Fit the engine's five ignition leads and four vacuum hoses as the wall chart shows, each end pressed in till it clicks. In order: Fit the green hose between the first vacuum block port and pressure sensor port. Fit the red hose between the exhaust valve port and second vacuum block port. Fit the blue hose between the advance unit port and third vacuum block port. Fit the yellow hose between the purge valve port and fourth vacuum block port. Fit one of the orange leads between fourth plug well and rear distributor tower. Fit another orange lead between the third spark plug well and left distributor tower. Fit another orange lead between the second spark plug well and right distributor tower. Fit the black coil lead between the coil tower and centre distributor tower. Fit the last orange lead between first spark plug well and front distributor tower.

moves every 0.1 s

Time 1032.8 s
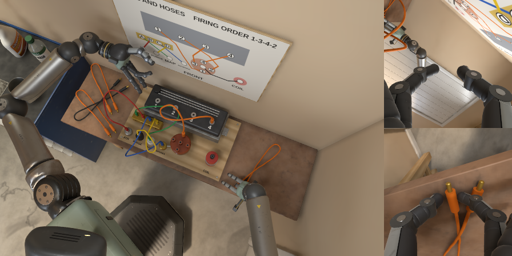C573 R559823271505599509420498560018t500485645i523603629m500521647r477600632e554720197 L460722374592510461529416546026t500522645i523399630m500479647r477399631e340726337

Rt500506500
hold
Rt500506500
Rt500506500
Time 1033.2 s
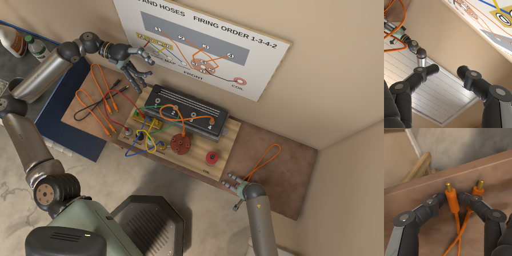C573 R559823271505599509420499560014t500489645i523603629m500521647r477600632e554720197 L460722374592510461529416546026t500522645i523399630m500479647r477399631e340726337

Rt500506500
Rt500503498i500499501m500495498
Rt500507496i500496504m500487495r500501499
Rt500511494i500494505m500480492r500497502
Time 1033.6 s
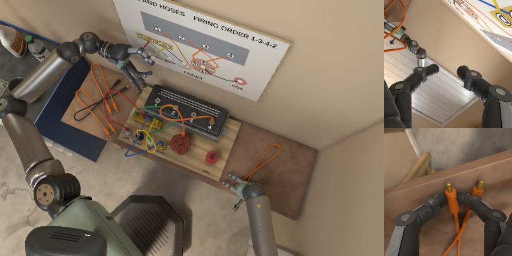C573 R559823271505599509420498560011t500491644i523601630m500519646r477599632e554720198 L460722374592510461529416546026t500522645i523399630m500479647r477399631e340726337

Rt500512494i500494505m500480492r500494505
Ri500494505m500482493r500494505
Rt500511495i500494505r500496503
Ri500494505r500496502
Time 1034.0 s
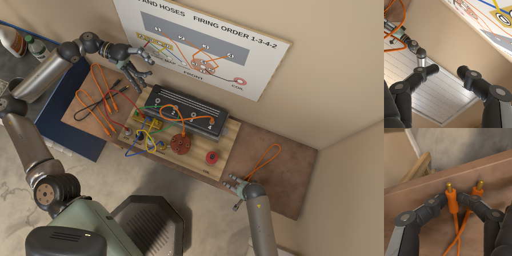C573 R559824271505599510420498560009t500491644i523594636m500518646r477592638e554721197 L460722374592510461529416546026t500522645i523399630m500479647r477399631e340726337

Ri500494504r500497502
R498503498i500496503r500497502
R497501495i500497502r500495503
R495499492i500497502r500496502e500496497
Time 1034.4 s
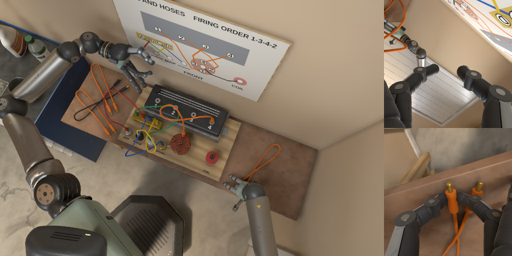C573 R559824270505599510420498560009t500491644i523589640m500518646r477587641e554721197 L460722374592510461529416546026t500522645i523399630m500479647r477399631e340726337

R492499487i500499501
R490499483i500499501r500497501
R490499481r500496502
R490499482i500500499r500495502
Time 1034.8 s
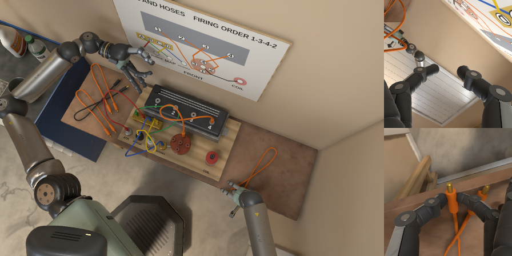C573 R554823264504599510420498560009t500491644i523588641m500518646r477583643e555719191 L460722374592510461529416546026t500522645i523399630m500479647r477399631e340726337

R492499486i500501499r500495502
R495499491i500500499r500496502
R497500495i500495503m500482493
hold
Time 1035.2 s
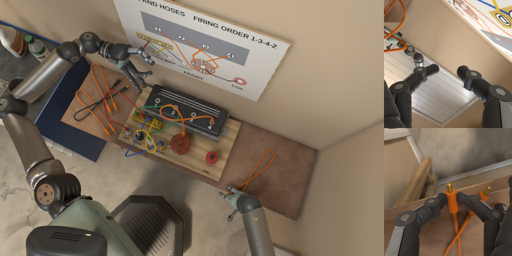C573 R553823261504599510420498560009t500491644i523586641m500518646r477579645e555719188 L460722374592510461529416546026t500522645i523399630m500479647r477399631e340726337

Ri500494503
R500499498
Rt500508496i500499500m500486495
Rt500503499i500502499m500495499
Rt500499500i500503499m500501500
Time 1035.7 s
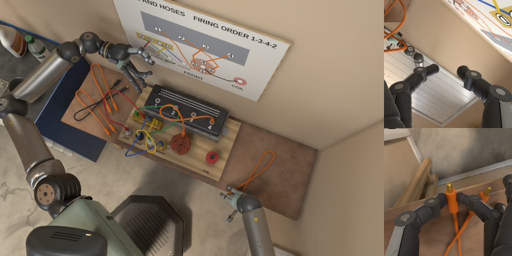C573 R553823260504599510420498560010t500491644i523582643m500518646r477578645e555719188 L460722374592510461529416546026t500522645i523399630m500479647r477399631e340726337

hold
Rt500499500
Rt500499500m500500499
Rt500497500m500502500
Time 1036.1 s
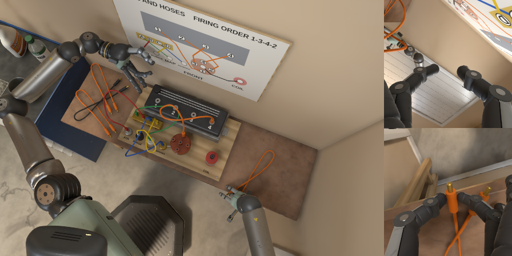C573 R553823261504599510420498560013t500489644i523584643m500520646r477578645e555719188 L460722374592510461529416546026t500522645i523399630m500479647r477399631e340726337

Rt500496500m500504500
Rm500503500
Ri500502499r500503498
Rt500494500i500510493r500513492
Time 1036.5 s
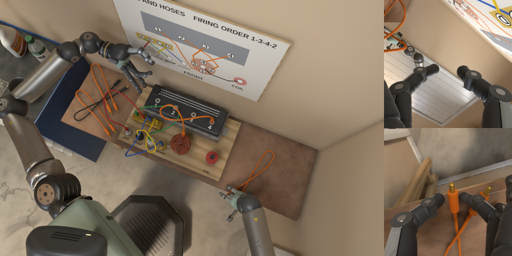C573 R553823261504599510420498560020t500486644i523584643m500523646r477578645e555719188 L460722374592510461529416546026t500522645i523399630m500479647r477399631e340726337

R500500499t500493500i500511493m500499500r500516490
R500502499i500511492r500514492
R500503499i500510492m500498501r500510493
R500503499i500505496m500497501r500508494
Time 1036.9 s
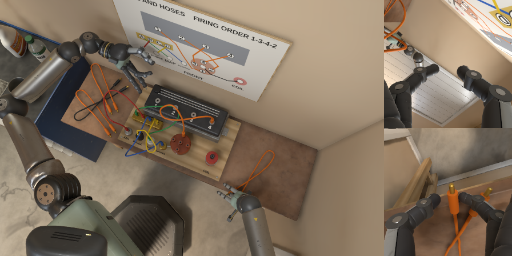C573 R553824261504599510420498560025t500480644i523596635m500523646r477595635e555720188 L460722374592510461529416546026t500522645i523399630m500479647r477399631e340726337

Ri500508493r500507494
hold
Ri500504496
Ri500503497r500502499
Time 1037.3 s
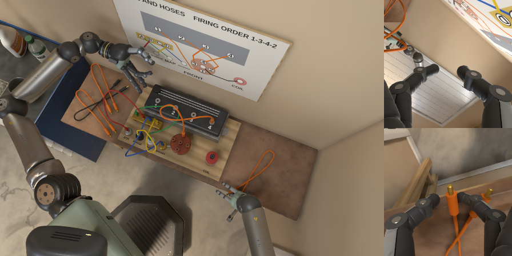C573 R553825261504599510420498560024t500479644i523601631m500520647r477601630e555720188 L460722374592510461529416546026t500522645i523399630m500479647r477399631e340726337

Ri500502498m500498500
R498498498t500504501m500495500
R497496498m500494500
R497496499t500504500m500494499
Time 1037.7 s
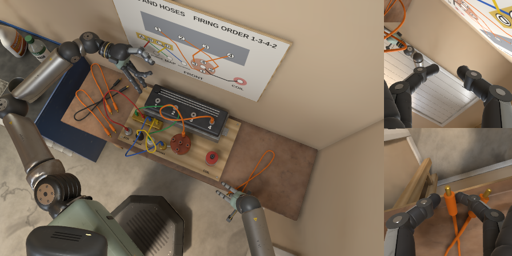C573 R552824261504599510420498560018t500481645i523600632m500517647r477603629e555720188 L460722374592510461529416546026t500522645i523399630m500479647r477399631e340726337

Rt500505500m500494500
Rt500506500m500494500
Rm500498500
Rt500506497i500502498m500490495r500499501
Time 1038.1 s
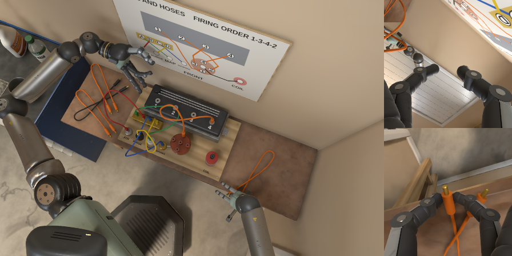C573 R552824261504599510420498560012t500485646i523600632m500514648r477603629e555720188 L460722374592510461529416546026t500522645i523399630m500479647r477399631e340726337

Rt500513493i500499501m500478488r500496503
Rt500519489i500496503m500468481r500493506
Rt500519490i500494505m500470483r500493505
Rt500519491i500493505m500470483r500494505
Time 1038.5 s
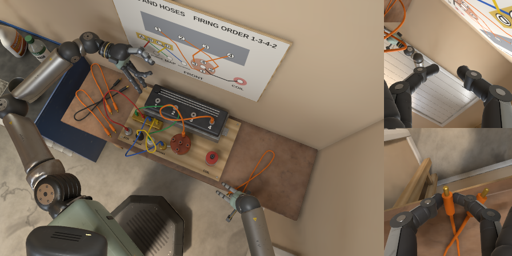C573 R552824261504599510420498560008t500486644i523596635m500512646r477597634e555720188 L460722374592510461529416546026t500522645i523399630m500479647r477399631e340726337

R500498498i500493505r500494505
R500497498r500493504
R500495499i500494504r500494504
R500493499i500495503r500495503
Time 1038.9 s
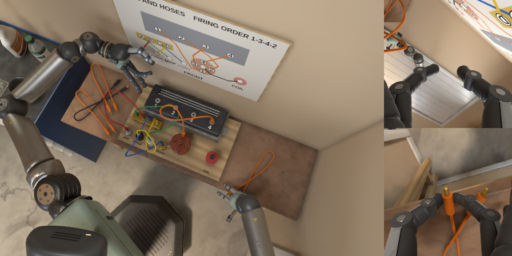C573 R552823261504599510420498560008t500486644i523589640m500512646r477589640e555719188 L460722374592510461529416546026t500522645i523399630m500479647r477399631e340726337

R500491499r500493504 L503493495501501499500
R500489499 L509481489504501496500
R500484499i500497501 L517470481508501493500
R500475498 L523464475512502491500
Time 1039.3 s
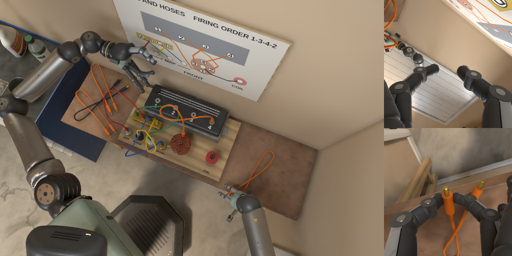C573 R552818261504599510420498560008t500486644i523585642m500512646r477583643e555717186 L464715370592507460525412541026t500522645i523399630m500479647r477399631e341725338

R500465500501497500500i500497502r500497501e497481496 L529466469515502488500
R499456503503492500500i500495502e496477492 L536475462517501486500
R498452506506484500500e496479485 L540484458519501485500
R497455507510472499500i500498501r500498501e497485476 L542490456520501484500e520493510
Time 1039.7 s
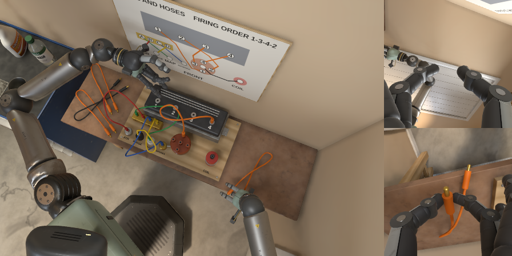C573 R551800263503599515413495549008t500486644i523579645m500512646r477580644e553708181 L479704355591500459507402517026t500522645i523399630m500479647r477399631e346723341

R498459507513464498500i500498501r500498501e497490470 L543494456520500483500e523493511
R498462508515462496500e497495469 L542497456520499482500e527494512
R499465508516463493500e497499470 L542501456521499482500
R498468507517464491500e496500472 L542503457521498482500
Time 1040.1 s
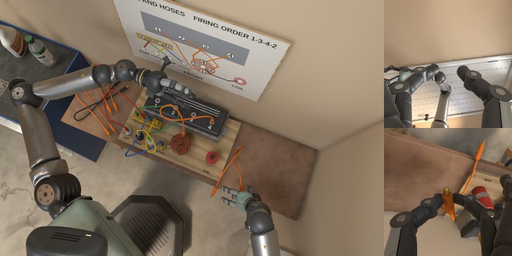C573 R550784267495593535400497495008t500486644i523578645m500512646r477578645e552705168 L498703336590489457481403485026t500522645i523399630m500479647r477399631e357720346

R497469507518464490500 L542506457520497483500
R497471507519465488500 L541510458518497484500
R498471508520467485500 L539517459517497484500
R498472508520468483500 L535527462517496485500
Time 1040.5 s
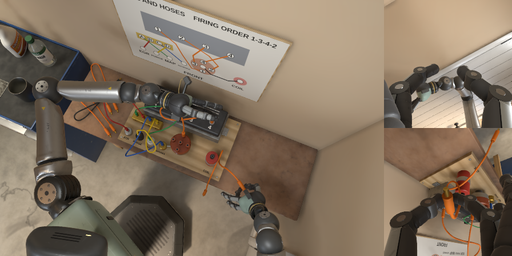C573 R549771271488582556418523448008t500486644i523578645m500512646r477578645e550707156 L516707318587478456459419459026t500522645i523399630m500479647r477399631e376721351

R497472507520469482500 L531533466514496487500e546513505
R496471508522470480500 L527534468511497489500e543514502
R496471508523471479500 L522529470508498493500
R497472508522474478500e496505486 L518519472504499497500
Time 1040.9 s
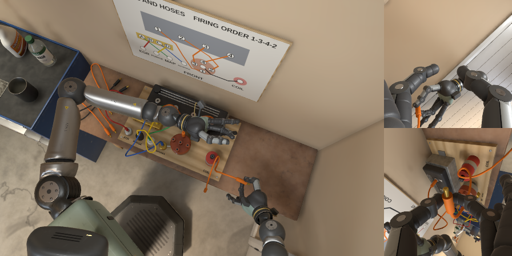C573 R548758275481567572458561433008t500486644i523578645m500512646r477578645e548711147 L529721305585472456450434444026t500522645i523399630m500479647r477399631e393726352

R497471509523475476500 L513510478
R496471509524477475500 L505503489
R495470509525479474500
R495469510525482473500
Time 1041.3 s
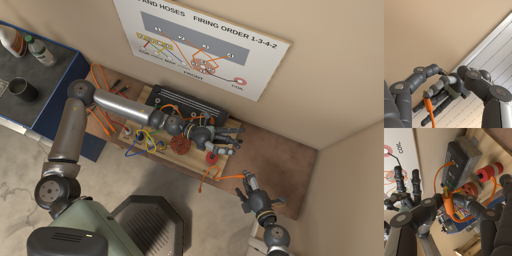C573 R547746279475547585508588453008t500486644i523578645m500512646r477578645e547714142 L533724299585472456449435443026t500522645i523399630m500479647r477399631e399728352

R496466511526483471500
R496465512525486472500
R496464512524488473500e502499505
R496467511520491477500e502495505
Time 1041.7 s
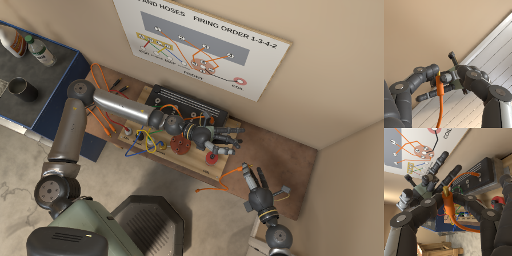C573 R546731284471526592552585492008t500486644i523578645m500512646r477578645e547715142 L533724299585472456449435443026t500522645i523399630m500479647r477399631e399728352

R496475508515495484500
R497487504507498492500
hold
hold
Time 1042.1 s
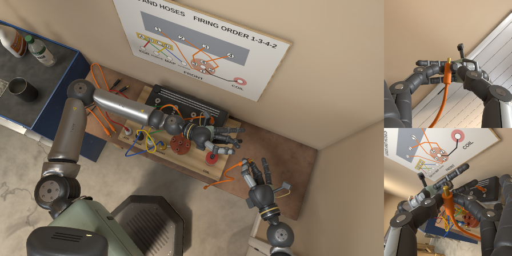C573 R545724287470518594564576506008t500486644i523578645m500512646r477578645e547714143 L532724299585472456449435443026t500522645i523399630m500479647r477399631e399728352

R498500499501500501500
hold
hold
hold
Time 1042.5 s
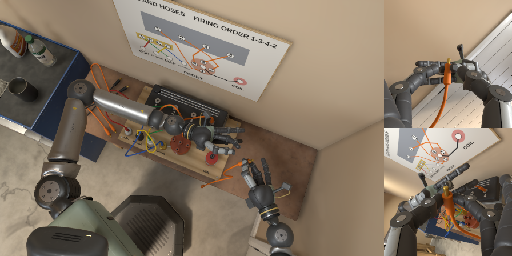C573 R545724286470517594564577507008t500486644i523578645m500512646r477578645e547715143 L532724299585472456449435443026t500522645i523399630m500479647r477399631e399728352

hold
R497499500 L497500501
hold
hold
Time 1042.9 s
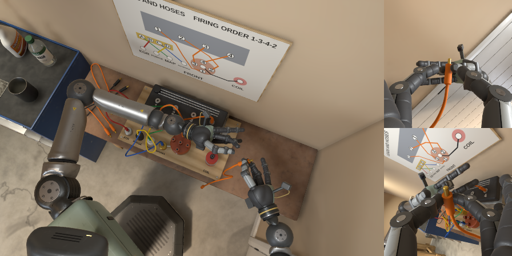C573 R545724286470517594564577507008t500486644i523578645m500512646r477578645e547715143 L532724299585472456449435443026t500522645i523399630m500479647r477399631e399728352

hold
R499499500
L499499498
L502502490501501500500
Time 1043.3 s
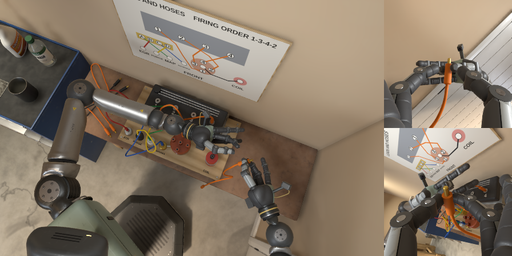C573 R545724287470517594564577506008t500486644i523578645m500512646r477578645e547715143 L532724299585472456449435443026t500522645i523399630m500479647r477399631e399728352

L506506482502502501500
L509507479503503501500
L509506481503502501500
L507505484
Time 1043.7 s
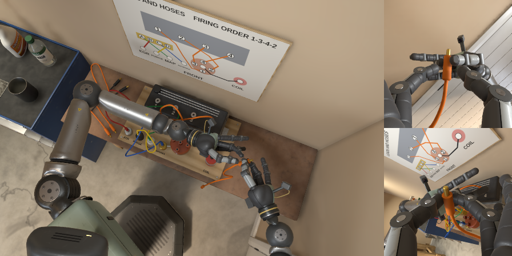C573 R545724287470517594564577506008t500486644i523578645m500512646r477578645e547715143 L536727291584475452448436443026t500522645i523399630m500479647r477399631e405728351

L505505487
L502502493
L500500498
hold
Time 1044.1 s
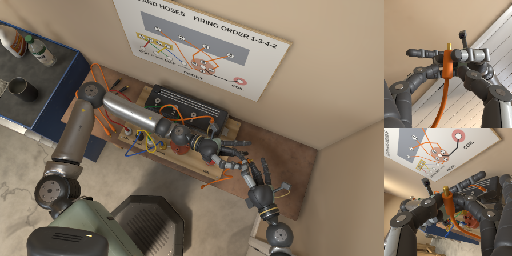C573 R545724287470517594564577506008t500486644i523578645m500512646r477578645e547715143 L538729288584475452448436442026t500522645i523399630m500479647r477399631e408729350

hold
Lt500497501m500504500r500498498
L499499500t500496501m500506500
L499500500t500496500
Rt500518492m500469482 Lt500494500m500506500
Lt500494500m500506500
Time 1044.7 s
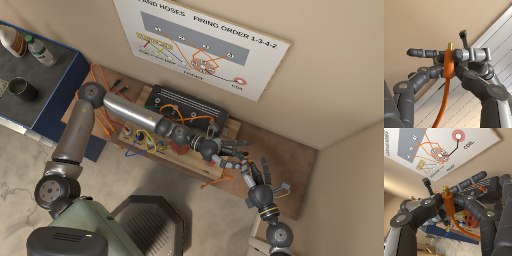C573 R545724287470517594564577506008t500486644i523578645m500512646r477578645e547715143 L538729288584475452448436442016t500519645i523399630m500485647r477400631e408729350

Lm500506500
Lt500499499m500502499
Lt500483492i500501500m500526486r500500499
Lt500468481i500503503m500545466r500502502
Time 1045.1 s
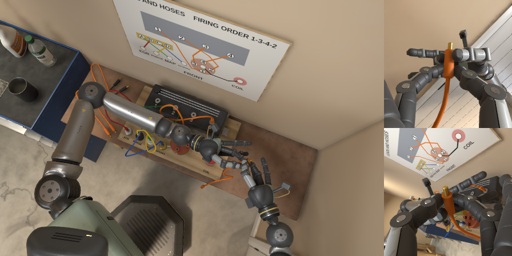C573 R545724287470517594564577506008t500486644i523578645m500512646r477578645e547715143 L538729288584475452449436442010t500516645i523399631m500488647r477400632e408729350

Lt500459470i500506505m500553448r500505504
Lt500461471i500506505m500552449r500506504
Lt500461472i500507505m500553449r500506505
L498499500t500462473i500506504r500507505
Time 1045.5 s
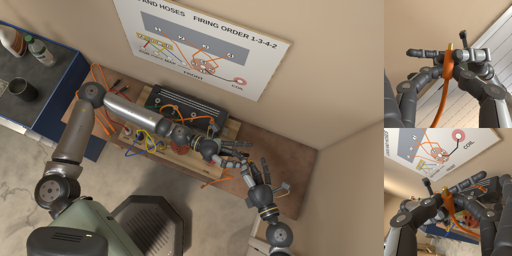C573 R545724287470517594564577506009t500486644i523578645m500512646r477578645e547715143 L538729288584475452449436442007t500513643i523406637m500488646r477407637e408729350

Li500504503r500507504
Li500505503
Li500505503r500504502
Li500502501r500506503
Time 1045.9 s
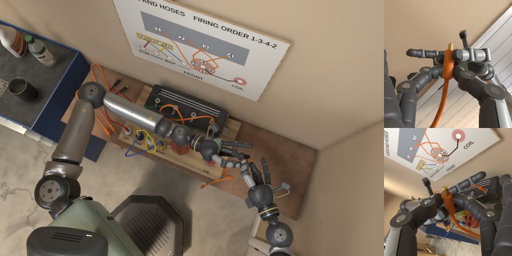C573 R545724287470517594564577506009t500486644i523578645m500512646r477578645e547715143 L538729288584476452449436442007t500513643i523413641m500488646r477414641e408729350

Li500503501r500507503
hold
Li500504502r500505502
Li500505503m500553448r500502501
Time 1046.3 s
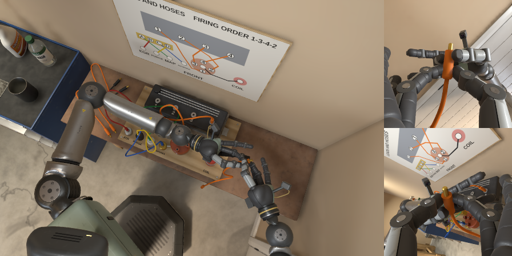C573 R545724287470517594564577506009t500486644i523578645m500512646r477578645e547715143 L538729288584476452449436442007t500513643i523417643m500488646r477422644e408729350

Rt500510496m500484493
Rt500501500m500499500
Rt500499500m500501500
hold
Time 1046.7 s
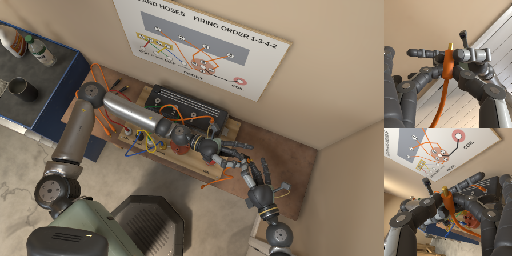C573 R545724287470517594564577506012t500484645i523578645m500514647r477578645e547715143 L538729288584476452449436442007t500513643i523420645m500488646r477422645e408729350

Rt500499499m500500499
Rm500500499
Rt500495500i500502499m500505500r500502499
Rt500493500i500513493m500508500r500513493
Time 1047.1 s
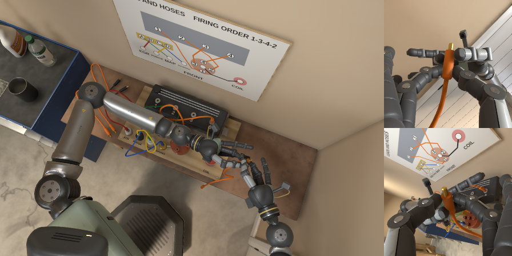C573 R545724287470517594564577506017t500481645i523578645m500516646r477579645e547715143 L538729288584475452448436442007t500513643i523420645m500488646r477422645e408729350

Ri500516491m500506500r500516491
Rt500497500i500516491r500516490
Ri500513491m500501500r500513491 Lt500467479m500551456r500502501
Ri500509493r500510492 Lt500472484i500503501m500546464r500506503
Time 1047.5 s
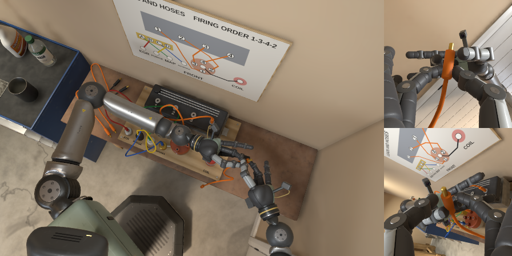C573 R545724287470517594564577506026t500477645i523597634m500521646r477598633e547715143 L538729288584475452448436442007t500513643i523420645m500488646r477423645e408729350

R500498492i500504496m500500501 Lt500477488i500504502m500540472r500507503
R505496478i500504496 Lt500482492i500503501m500534480r500505502
R510503468498500502500r500504496 Lt500483493m500532481r500500499
R514517466495500506500r500504496 Li500499499r500497499
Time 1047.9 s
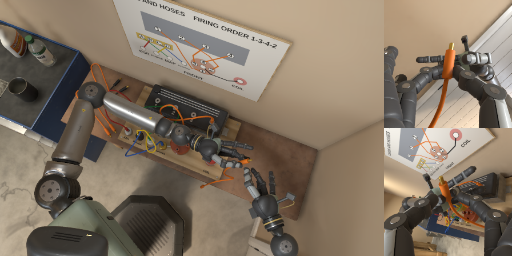C573 R548725277470518594562578505026t500477645i523601630m500521647r477599632e544718136 L538729288584475452448437442008t500514644i523424646m500488647r477428647e408729350

R518532474489502514500 L497493497t500482492i500499499r500495498
R520541489481504524500 L495482495
R520542499475505531500 L491470492e497482500
R518539503473507533500 L487461488e494477500
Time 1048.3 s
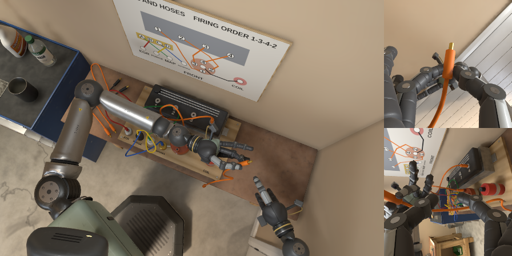C573 R557743272466533588528593476026t500477645i523602629m500521647r477599633e545720136 L536720285584475452448436442008t500514644i523423645m500488647r477424646e407725350

R516535504473509531500 L485454486e492473499
R516534504473511529500 L484447483500501500500t500477489i500499500m500538475r500499499e491471498
R516533504472514528500e511489531 L489443485t500473485m500542469e494470497
R515532504472515527500e511489534 L498442491t500470482m500546463e500469494
